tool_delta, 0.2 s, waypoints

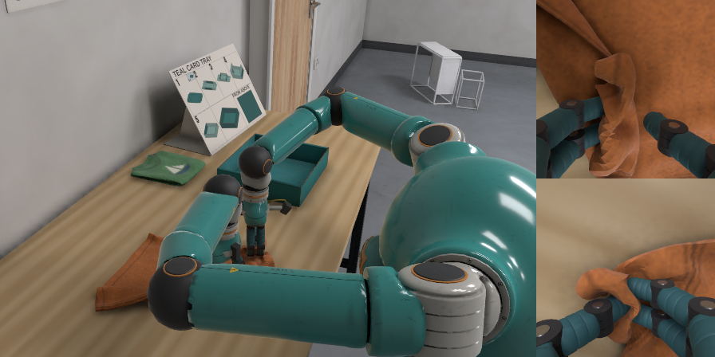R -9 732 970, 1 100 1, 9 1 -100, 0, tips 0 -5 141, 12 8 144, -12 8 145. L -72 715 803, -2 100 0, 63 1 78, 28, tips 0 23 146, 12 -21 147, -12 -22 147. Base. Camera 1548, 2 48 87, 100 -3 0

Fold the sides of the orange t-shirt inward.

R500500502t500520488i500482491m500481490 L502508494500500500505t500503500i500497500m500497500 B500500500
